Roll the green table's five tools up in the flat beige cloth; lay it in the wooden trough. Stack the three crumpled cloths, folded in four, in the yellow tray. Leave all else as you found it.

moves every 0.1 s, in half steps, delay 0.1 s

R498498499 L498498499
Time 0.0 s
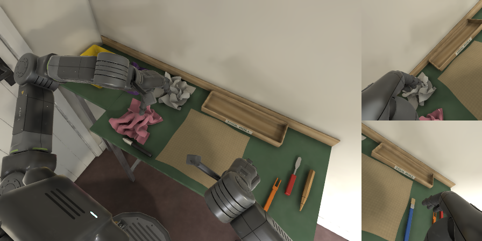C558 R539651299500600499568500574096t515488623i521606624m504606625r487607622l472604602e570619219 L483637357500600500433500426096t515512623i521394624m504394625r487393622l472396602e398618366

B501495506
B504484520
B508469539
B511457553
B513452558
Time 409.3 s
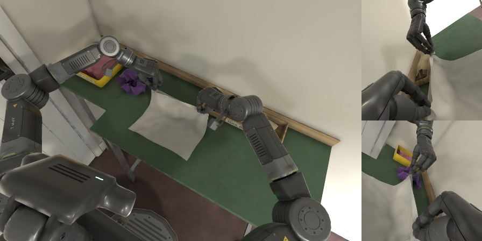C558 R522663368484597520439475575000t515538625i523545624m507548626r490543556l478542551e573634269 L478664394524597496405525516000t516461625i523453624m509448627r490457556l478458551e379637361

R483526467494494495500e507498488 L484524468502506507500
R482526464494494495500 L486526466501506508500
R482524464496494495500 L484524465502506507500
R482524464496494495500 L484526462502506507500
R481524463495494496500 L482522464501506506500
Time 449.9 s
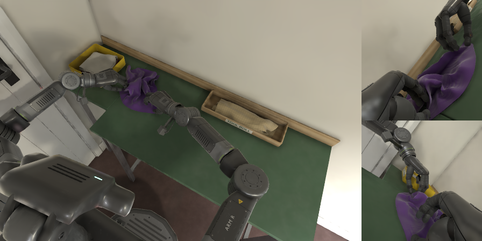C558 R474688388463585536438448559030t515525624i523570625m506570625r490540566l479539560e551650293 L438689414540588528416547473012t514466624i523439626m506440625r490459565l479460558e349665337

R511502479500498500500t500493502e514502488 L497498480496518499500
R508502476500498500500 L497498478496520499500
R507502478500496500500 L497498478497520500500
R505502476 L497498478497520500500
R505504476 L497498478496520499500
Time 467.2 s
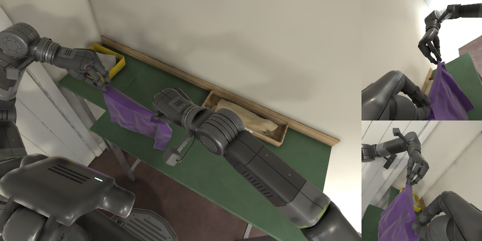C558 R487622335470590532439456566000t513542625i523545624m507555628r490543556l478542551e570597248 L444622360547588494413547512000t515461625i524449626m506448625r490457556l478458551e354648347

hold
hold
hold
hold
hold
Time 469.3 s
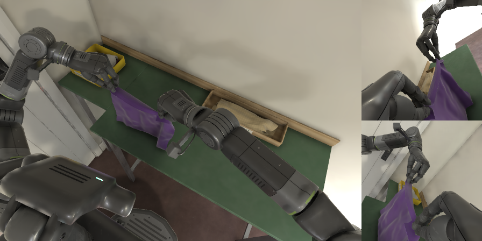C558 R490633344473591531440459569000t513542625i523545624m507555628r490543556l478542551e570599253 L448634368541591494410541512000t515461625i524449626m506448625r490457556l478458551e358652349

R519526532497502498500 L516526532
R519526532 L514526534502500504500
R519524532498500496500 L516524535502500504500
R520524533498500496500 L516524535502500504500
R520524533 L516524535502500504500
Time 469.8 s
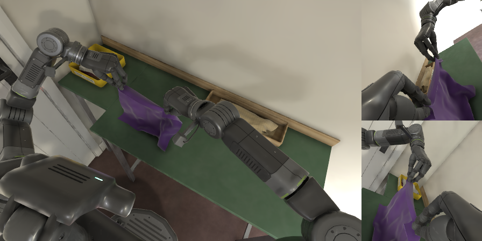C558 R494640353475593529439462570000t513542625i523545624m507555628r490543556l478542551e570605261 L452641377538592494409539513000t515461625i524449626m506448625r490457556l478458551e364654353

R520524533498502499500 L514524534502500504500
R520522533498500496500e495514524 L516522535502500504500
R519522532498500496500 L516522535502500504500
R519524535 L515524537502500504500
R519524535497502498500 L515524537502500504500
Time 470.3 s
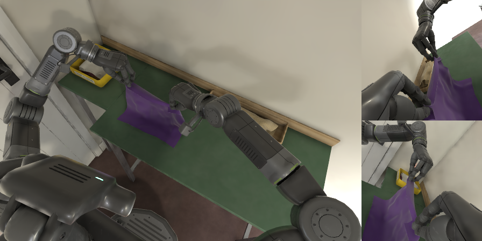C558 R498646361477593527439464571000t513542625i523545624m507555628r490543556l478542551e569609266 L456646385536593494408536514000t515461625i524449626m506448625r490457556l478458551e369656355

R520522533 L516522535501498506500
R520522533498500496500 L516520535502500507500
R522522534498500496500 L516520535
R522522534496500495500 L518520536502500504500
R522520534 L518522536501500506500
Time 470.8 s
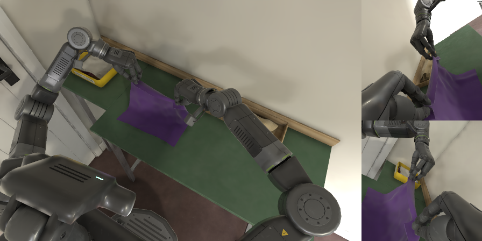C558 R503653371479595524438468572000t513542625i523545624m507555628r490543556l478542551e566616274 L461653395532594494407533515000t515461625i524449626m506448625r490457556l478458551e378657359

R522520534497502498500e486514525 L518520536502500507500
R522520534497502498500 L518520536
R522520534496500495500 L518520536504500505500
R522518534496500495500 L515520537e531486511
R521518531 L516520535502500507500
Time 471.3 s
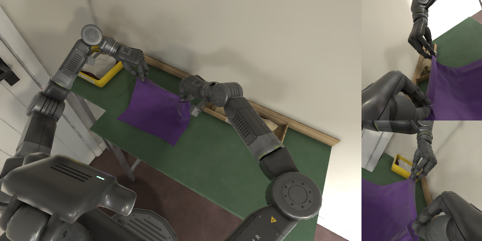C558 R507658379481596521437472572000t514542625i523545624m507555628r490543556l478542551e563620280 L465658404529596495406529516000t515461625i524449626m506448625r490457556l478458551e385656361

R519516527498502496500 L514516531
R516514522 L511512521
R512506514 L506508515
R508502506 L501504508
hold
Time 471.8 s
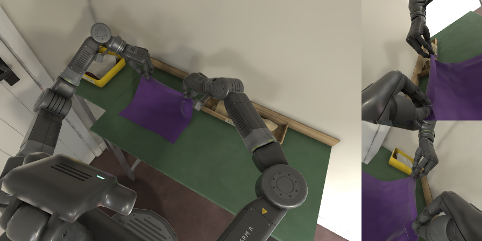C558 R510662385483596520437474573000t514543625i524545624m507555628r490543556l478542551e559624285 L468663410527596495405527516000t515461625i524449626m506448625r490457556l478458551e392654363

hold
hold
R499502492498500499500 L495502494502500504500
R495508486497498498500 L491508488502502504500
R490516480496496495500 L485516481502504507500
R487522475496496495500 L480522477502506507500
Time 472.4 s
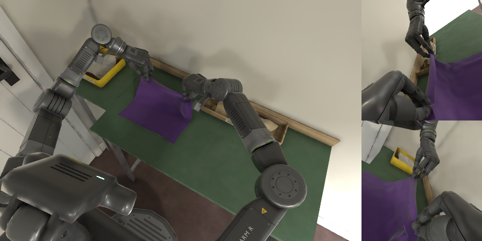C558 R509664384484597518436476572000t514542625i524545624m507555628r490543556l478542551e560624285 L467664408524597496405525518000t515461625i524449626m506448625r490457556l478458551e390655362

R483524469495496494500 L479526474501506508500
R483524469495496494500e502490494 L481524473501508508500
R483522469495496494500 L479522471502508507500
R483520469496496495500 L477522470502506507500
R483520467495496496500 L479522469502506507500
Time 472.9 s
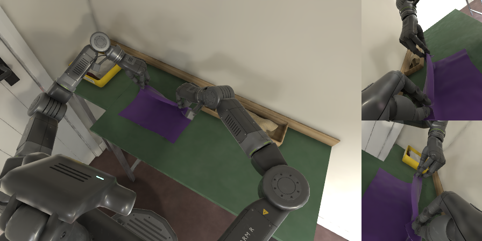C558 R504671377487598513432481571000t514543625i524545624m507555628r490543556l478542551e561623284 L463671401519598496405519524000t515461625i524449626m506448625r490457556l478458551e384659360

R484520465495496496500 L479520469502506507500
R484518465496496495500 L479518469502506507500
R483518467496496495500 L477518467502506507500
R483518467496496495500 L477518467501506506500
R483518467496496495500e500488497 L476518469501506506500
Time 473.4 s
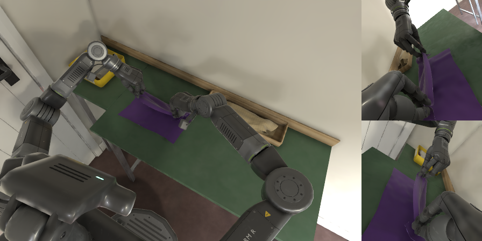C558 R499676370490599510429486569000t514543625i524545624m507555628r490543556l478542551e562622282 L458676394514599496405514529000t515461625i524449626m506448625r490457556l478458551e379661358

R483518467496496495500e498482496 L479518469502506507500
R481518465495498494500e497484498 L477520467502506507500
R482518464495498494500e497492500 L479520469501508508500
R482520464495496494500e496492502 L479520469503508510500
R484520468494496495500e496492502 L482520471503508510500
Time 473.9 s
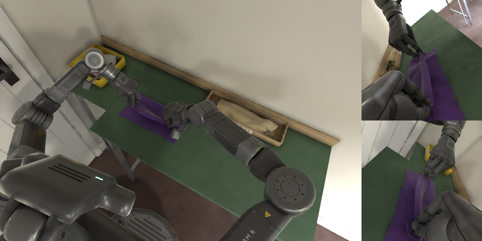C558 R494681361494600506426492566000t514543625i524546624m507556628r490543556l478542551e561619282 L453681386508600497407509536000t515461625i524449626m506448625r490457556l478458551e372663355

R486518472495496494500e491488506 L482518474504506508500i497512495
R490514477496498495500 L486514479502506507500
R493508482498498496500 L489508484
L492506491500502503500
R502500494
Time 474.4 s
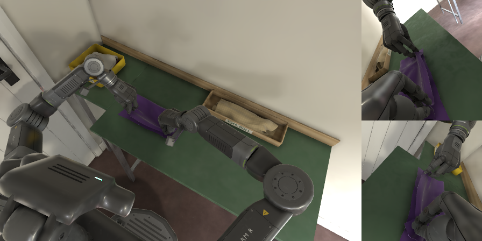C558 R491685356497600503424496565000t514544625i524546624m507556628r490543556l478542551e560617282 L450685381504600498408505540000t516461625i526449626m506448625r490457556l478458551e369664353

L497498500
hold
L498498499502500501500
R504500495
R501504496498500499500 L498502496502500504500
R498508496498498496500 L498506493
R496512495496498495500 L500510490502502504500
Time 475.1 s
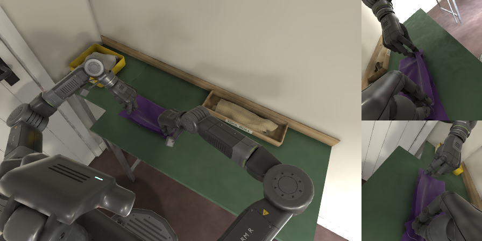C558 R491685356497600502424497564000t514544625i524546624m507556628r490543556l478542551e560617283 L450686381503600499408503540000t516461625i526449626m506448625r490457556l478458551e369664353

R496512495496498495500 L500512490504502505500
R495512496498498496500 L503512490504502505500
R495510496498498496500 L503510490
R496508495 L502508491500502503500
R498504496498498499500
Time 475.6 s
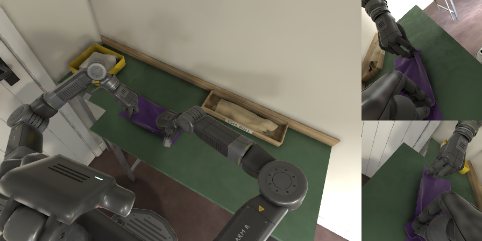C558 R489689355501600499422501563000t514544625i524546624m507555628r490543556l478542551e558617285 L451689379500600500409500541000t515461625i525450626m506449625r490457556l478458551e369665352

L501500496502500501500
hold
hold
hold
R502498497t502515494i498497498m499488493l500500501 L498498499t501484494i496508497m500505497r500500501
R504498495t502500498i500507501m500500496r500498503l501498504 L497498500t500498498i499497500m500495500r500500503l500500502
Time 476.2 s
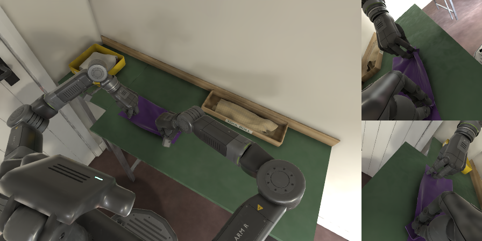C558 R489689355501600499422502562000t514544625i524546624m507555628r490543556l478542551e558618285 L451689379499600501409499541000t515461625i525450626m506449625r490457556l478458551e369665352

R505498494502498501500t501484500i502520502m500513498r500497506l501498506 L496498499t500513500i500483501m500483501r500502508l501503505
R506498492t501478500i501522501m500516498r500498509l501498507 L494498501t500518500i500481500m500481501r500501506l501504506
R508498493t500478501m500516500 L494498501t500519501i499482500m500484501l501502506
R508498493500498500500t500488500i499510499m500508499r500500504l500499503 L494496501t500510500i499490499r500500502
R508498493i499505500m500502500r500500502 L494496501i499496499m500497500r500500502l500500502
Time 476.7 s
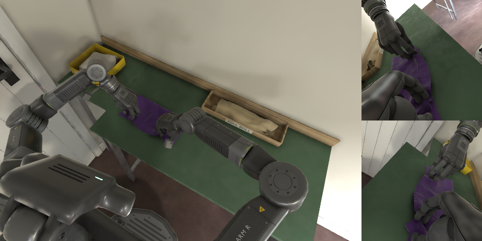C558 R490689354501600499421501561028t515525624i525567626m507570625r490540564l479540558e559619284 L449690380499600501409499541030t515476625i525431626m506430626r490459563l479462557e368664352

R508498493502498501500t500499500 L494498501l500500501
R506496495 L494498501498500499500r500500502
R506498495502498501500 L494498501r500501501
R508498493 L494498501r500501501
R508498493 L496498499
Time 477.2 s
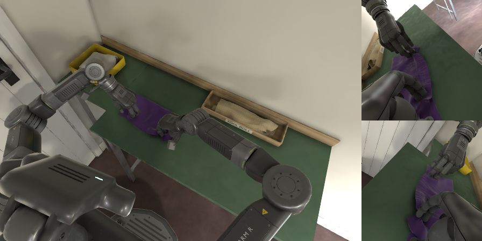C558 R492689353500600500420500560036t515521624i524572626m507572625r490540566l478539559e561620282 L448690380500600500409500541037t515479624i524427625m506427626r490459566l478461559e367664352

L497496500
R501498496502498501500 L498496499
R501498496
hold
hold
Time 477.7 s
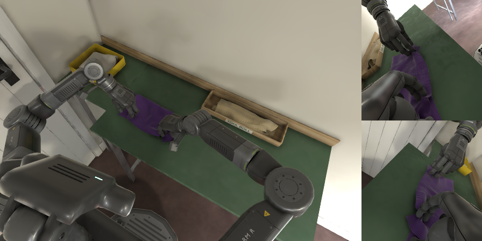C558 R493689353500600501419499559036t515521624i524572626m507572625r490540566l478539559e562620282 L447690381500600500409500541037t515479624i524427625m506427626r490460566l478461559e367664351

hold
R500492497504500505500
R498484496509500512500
R495478494514500518500e523514477
R488476493517500523500
R479482494517500523500
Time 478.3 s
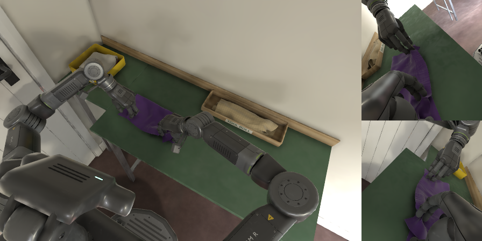C558 R492686353491599507420488559036t515521624i524572626m507572625r490540566l478539559e566623278 L447690381500600500409500541037t515479624i524427625m506427626r490460566l478461559e367664352

R474490495516500522500
R470496497514500518500
R472502497512500517500
R480510497509500512500
R490518497
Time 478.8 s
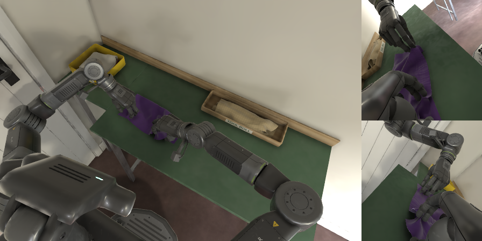C558 R484685353474595519424468556036t515521624i524572626m507572625r490540566l478539559e569630276 L447689381500600500409500541037t515479624i524427625m506427626r490460566l478461559e367664352

R494518498
R498514499
hold
hold
hold
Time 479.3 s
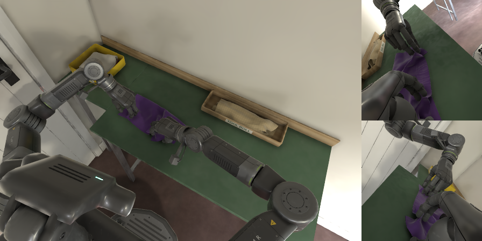C558 R483688353473594520424466556036t515521624i524572626m507572625r490540566l478539559e568632277 L447689381500600500409500541037t515479624i524427625m506427626r490460566l478461559e367664351

R504500495
R507500490
R511500489
R514498485e511502486
R515498487e509502484 Le497494500
R515498487e511504483
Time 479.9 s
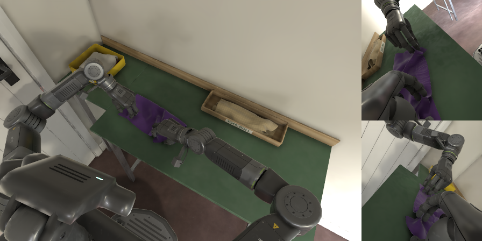C558 R486689351473594520424466556034t515523624i524572626m507572625r490540566l478539559e570632274 L447690381500600500409500541037t515479624i524427625m506427626r490460566l478461559e367664352

R515498487t500497501e509506484
R514500488t500499500e511508486
R512498491t500498500e509506489
R508498493e505504494
Re504502495
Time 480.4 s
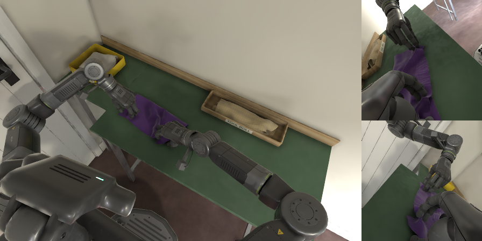C558 R489689349473594520424466556035t515522624i524572626m507572625r490540566l478539559e572633271 L447690381500600500409500541037t515479624i524427625m506427626r490460566l478461559e367664352

Rt500497501
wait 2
L501498498502500501500t500495500i500505500m500506500
Rt500497500 L502498497
L504496495502500504500t500495500i500505500
L504496495504500505500t500495500i500505500m500506500
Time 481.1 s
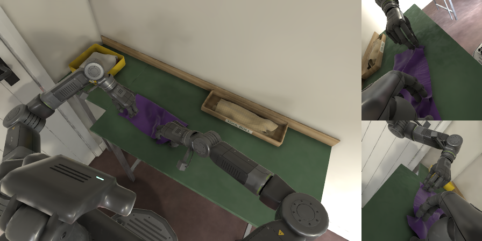C558 R489688348473594520424466556035t515522625i524572626m507572625r490540566l478539559e572633270 L447690381499600500409499541030t515476624i524431625m506432626r490460566l478461559e367664352

L505496496504500508500i500505500m500506500
L505496496502500507500t499496500i500505500m500506500
L506496495504500505500t499496500i500505500m500506500
L505498494502500504500t500496500i500505500m500506500
L506498492t500495500i500505500m500506500
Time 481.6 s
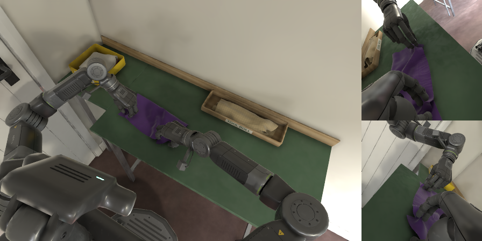C558 R489688348473594520424466556036t515521624i524572626m507572625r490540566l478539559e572633270 L448689380494600503409493541015t515469624i524439625m506441626r490460566l478461559e369663353

L508498493498500499500t500495500i500505500m500506500
L509498492498500496500t500495500i500505500m500506500
L509500492499500494500t500495500i500505500m500506500
L508500493499500494500t500495500i500506500m500506499
Lt500495500i500506500
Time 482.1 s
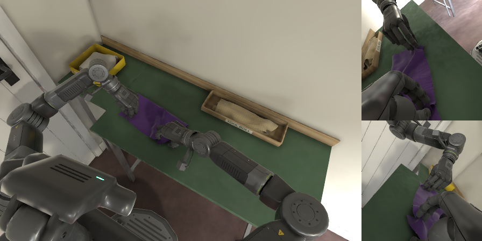C558 R489688348473594520424466556036t515521624i524572626m507572625r490540566l478539559e572633270 L450690379496600502409495541001t515463625i524446626m506449626r490460566l478461559e369664353

L502498497t500493499i500507498m500504499
Li499504498m500504498
Lt501485495i498506497m499508496r500500498l500499499
Lt502477492i497508497m498511494r500500497l501500497
L500498497t503475491i497509497m498512494l501499497
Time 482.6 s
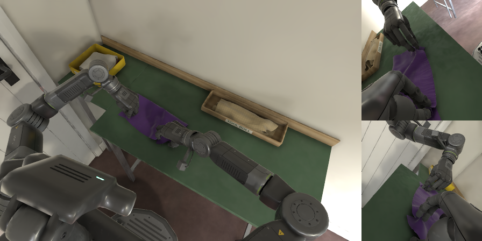C558 R489688348473594520424466556036t515521624i524572626m507572625r490540566l478539559e572633270 L450690379497600502409496541000t514465626i524451625m507450627r490460565l478461559e369664353

Lr500500497
Lr500500497l501499498
Ll500500498
Lr500500497l500500498
Ll500500498
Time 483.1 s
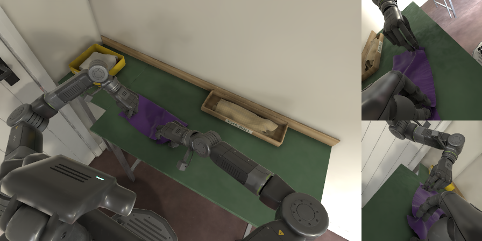C558 R489688348473594520424466556036t515521624i524572626m507572625r490540566l478539559e572633270 L450690379497600502409496541000t514464626i523450626m504452626r490460560l479460554e369664353

Lr500499497l500499498
Ll500499498
Lr500499498l500499498
R502498497498500499500 L501496498r500499498
R506494499496500495500 L501492498498500499500l500499499
R508488503491500488500 L502488501498498496500r499499499
R510482507486500482500t500499500 L502482504r499498499
